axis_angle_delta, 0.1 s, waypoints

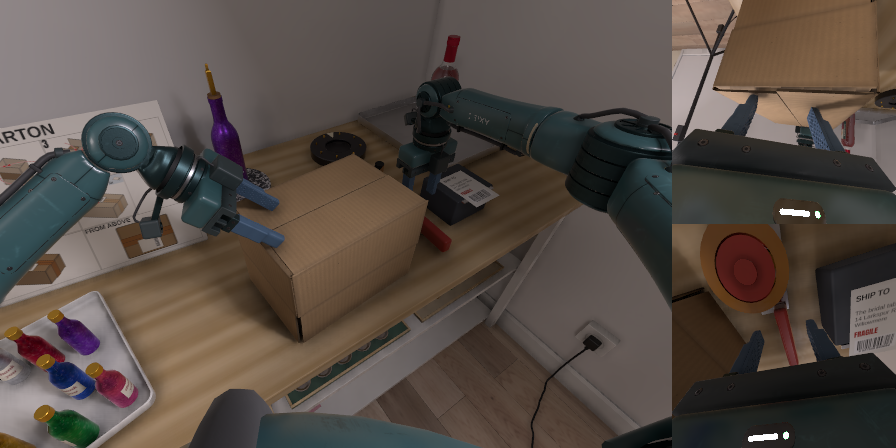R 603 -341 835, -1 -1 -100, 25 -97 1, 60. L 475 -21 949, -3 -72 -70, 100 -5 0, 70. Base. Head -15 44. Camera 107 -21 1281, 70 -19 -69, -26 -97 0

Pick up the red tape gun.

right position: 0.1 0.2 -2.0; rotation: 0.08 0.32 0.94 0.1; gripper: 5.3
left position: 0.2 0.0 -0.9; rotation: 1.00 0.00 -0.08 1.2
base: 0.0 0.0 0.0
head: 0.4 -0.1
